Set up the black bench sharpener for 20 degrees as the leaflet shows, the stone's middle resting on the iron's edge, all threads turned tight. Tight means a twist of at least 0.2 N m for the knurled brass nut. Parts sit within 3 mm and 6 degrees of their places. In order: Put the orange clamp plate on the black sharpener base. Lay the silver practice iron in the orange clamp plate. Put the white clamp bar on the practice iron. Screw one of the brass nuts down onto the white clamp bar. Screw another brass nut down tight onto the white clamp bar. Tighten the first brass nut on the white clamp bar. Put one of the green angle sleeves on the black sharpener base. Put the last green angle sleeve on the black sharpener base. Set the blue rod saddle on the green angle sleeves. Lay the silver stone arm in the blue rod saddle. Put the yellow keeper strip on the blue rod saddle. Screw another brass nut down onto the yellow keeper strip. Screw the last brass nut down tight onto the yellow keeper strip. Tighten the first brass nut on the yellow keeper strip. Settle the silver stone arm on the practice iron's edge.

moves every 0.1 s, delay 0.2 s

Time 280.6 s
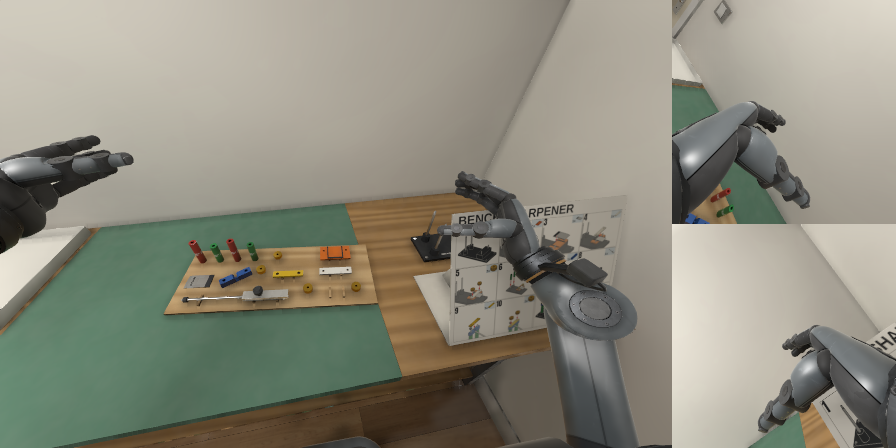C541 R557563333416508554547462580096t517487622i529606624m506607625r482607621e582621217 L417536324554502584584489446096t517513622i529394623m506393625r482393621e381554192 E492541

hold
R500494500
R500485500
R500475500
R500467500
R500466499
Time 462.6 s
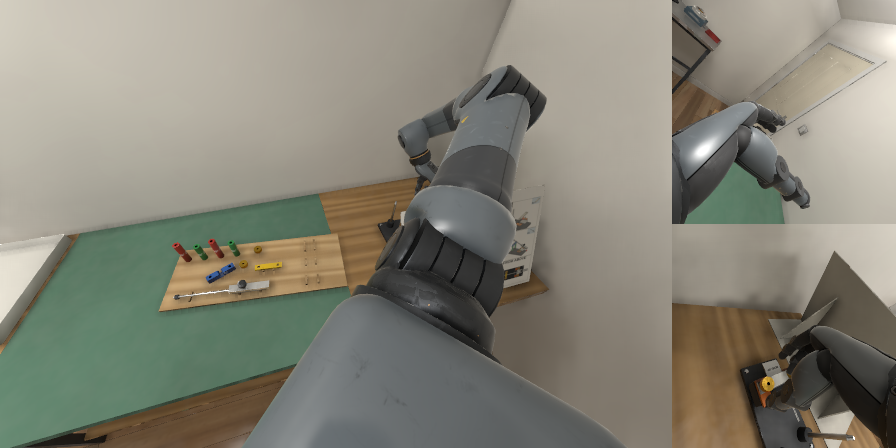C547 R581630400500600500581500442051t516506626i527590627m506557612r487540566e563535339 L373534227472502596595489528096t517513622i529394623m506393625r482393621e449553113 E443548

Rm500498491
Rm500500495
Rm500500496
hold
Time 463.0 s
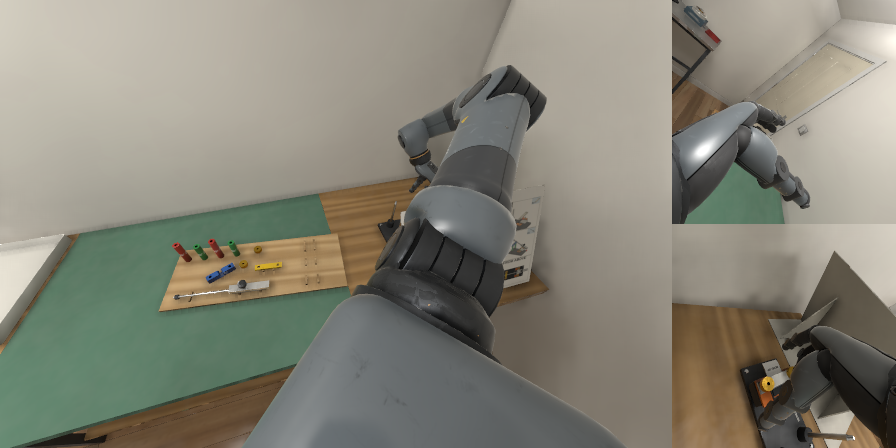C547 R581630400500600500581500442070t517488622i529605624m506543579r487540566e563535339 L373534227472502596595489528096t517513622i529394623m506393625r482393621e449553113 E443548

hold
Rm500500499
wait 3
R492490500503500500500t500505501i499490501
R483482501507498500500t500510502i499484502
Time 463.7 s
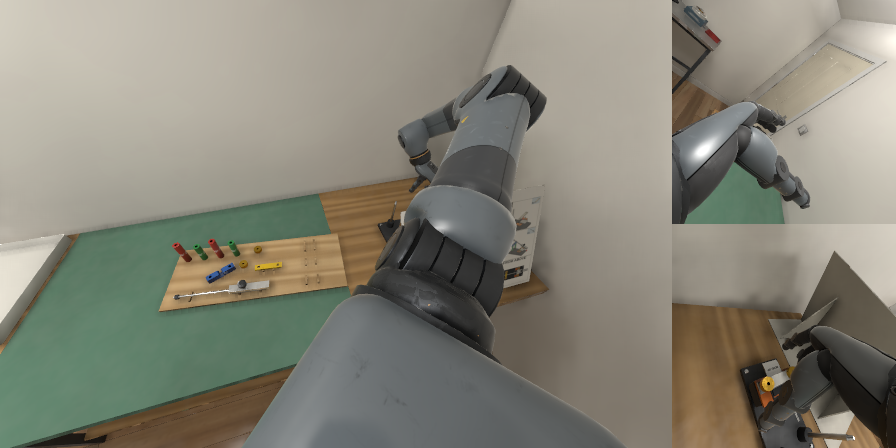C547 R581630400500600500581500442071t517487622i529605624m506544575r487540566e563535339 L373534227472502596595489528096t517513622i529394623m506393625r482393621e449553113 E443548

R470484503511497499500t500514501i499485501
R459491503514496499500t500514500i499487500
R453497505516495498500t499511500i499489500
R451500506517495497500t499512500i499489500
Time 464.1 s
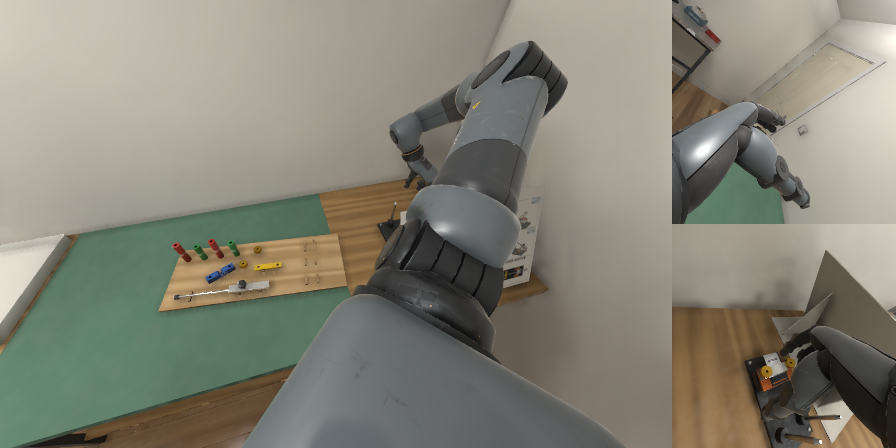C547 R571624401500599513583507445051t517499624i527589625m506544575r487540566e563528337 L373534227472502596595489528096t517513622i529394623m506393625r482393621e449553113 E443548

R450502506517495498500t500514500i499488500
R449502505517495498500t500512500i499495500
R448501501515495498500t500509500i499495500
R447501496513494499500t500500499i499494499
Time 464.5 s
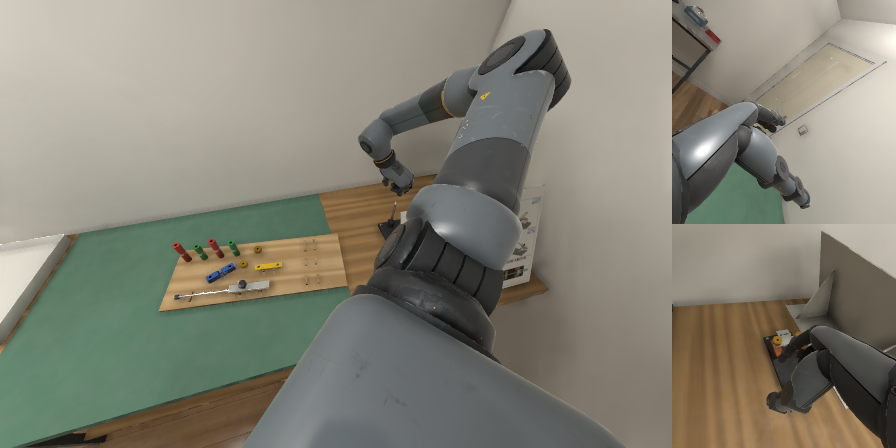C547 R549624404501593538588517455028t517515624i526575625m506544575r487540566e562525335 L373534227472502596595489528096t517513622i529394623m506393625r482393621e449553113 E443548

R447501492509493500500t501512497i498481495m500500498r500500498
R449501488505493501500t500501500i500499500m500501500r500500501
R450501484502493503500t501508499i500495499m500500499r500501500
R451501482501492503500t500497501i501509502m500500501r500500501
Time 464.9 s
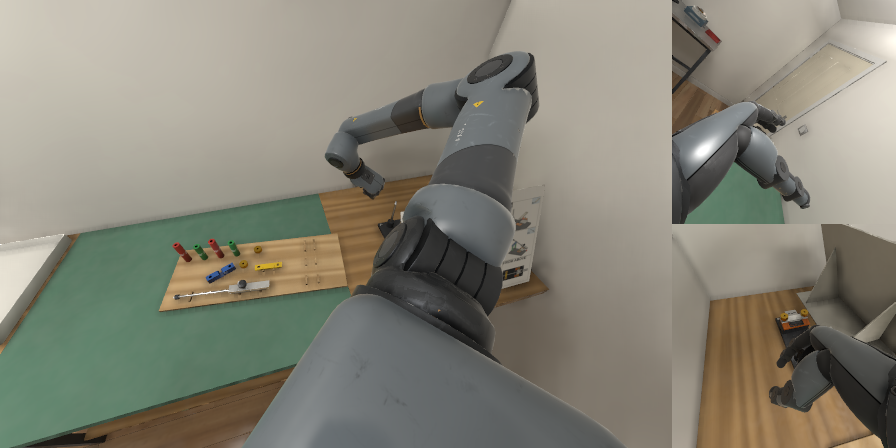C547 R525624402497585553592523467013t517524622i525562623m506544574r487540566e560531339 L373534227472502596595489528096t517513622i529394623m506393625r482393621e449553113 E443548

R452501481500492503500
R451501480500492504500t499496501
R451501480500492504500
R451501481500492503500e481520511
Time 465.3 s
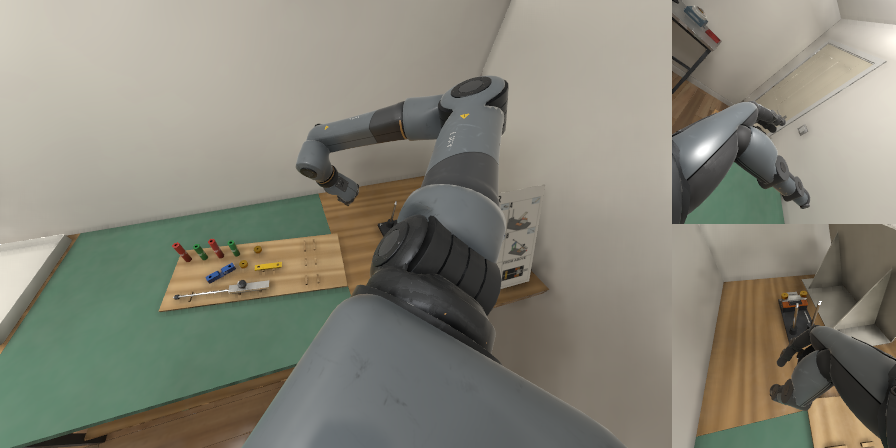C547 R503624394487584553594528478017t517523623i526570624m506544575r487540567e556539343 L373534227472502596595489528096t517513622i529394623m506393625r482393621e449553113 E443548

R452501481501492503500
R452501480501492504500
R452501479501491503500
R451501479502490502500
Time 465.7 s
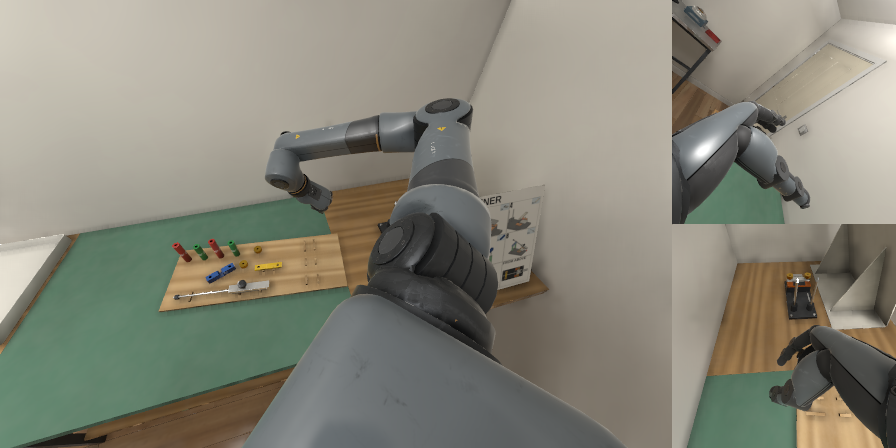C547 R481625384476582552594533490020t517521623i526571625m506544575r487540567e548548348 L373534227472502596595489528096t517513622i529394623m506393625r482393621e449553113 E443548

R452501478503490500500
R453501476504489499500
R454501474505487497500
R455501473506486495500
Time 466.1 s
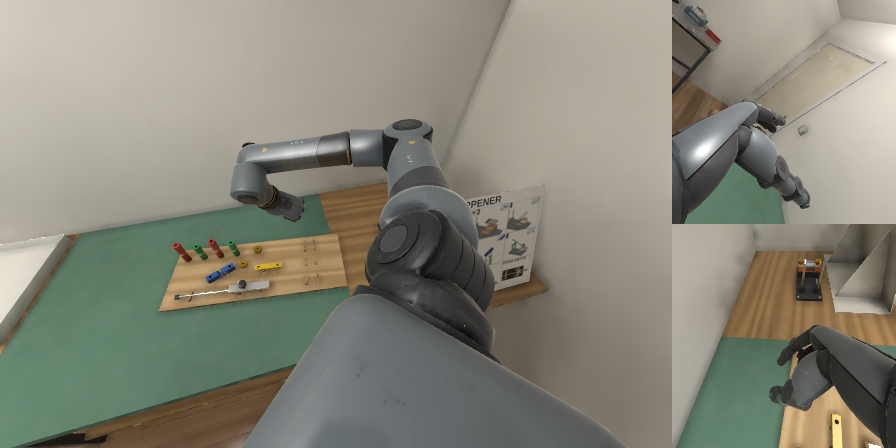C547 R459625374468580550594534506020t517521623i526571625m506544575r487540567e535558351 L373534227472502596595489528096t517513622i529394623m506393625r482393621e449553113 E443548

R454501472507486494500e453509497
R454502471507485494500e448496495
R456506472507485494500e448489492
R460511475507487495500e450490488
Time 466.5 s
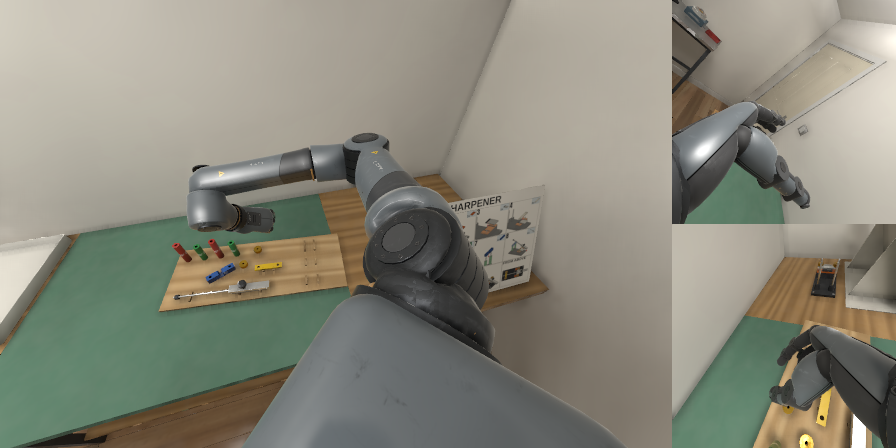C547 R439626362463578550592525529020t517521623i526571625m506544575r487540567e516564350 L373534227472502596595489528096t517513622i529394623m506393625r482393621e449553113 E443548

R470518481505490496500e460495487
R480523487503493497500e472504488
R491521494
R497516499500499500500
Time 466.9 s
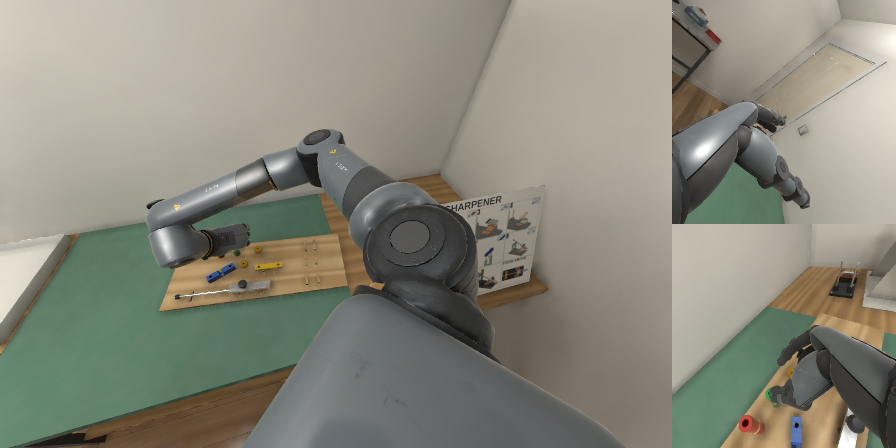C547 R423632352460577550587515547020t517521623i526571625m506544575r487540567e496561346 L373534227472502596595489528096t517513622i529394623m506393625r482393621e449553113 E443548

R500510500
R501505499
hold
hold
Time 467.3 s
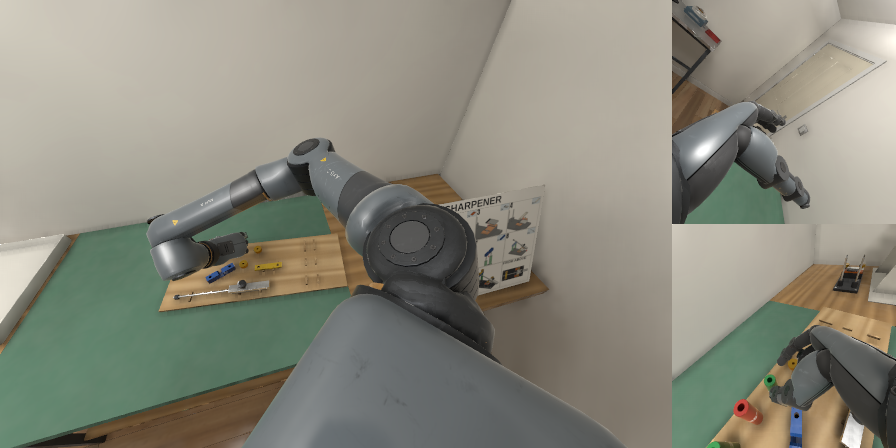C547 R421638350460577550587514548020t517521623i526571625m506544575r487540567e491564343 L373534227472502596595489528096t517513622i529394623m506393625r482393621e449553113 E443548

R500500501
hold
hold
hold
R497508502501499500500
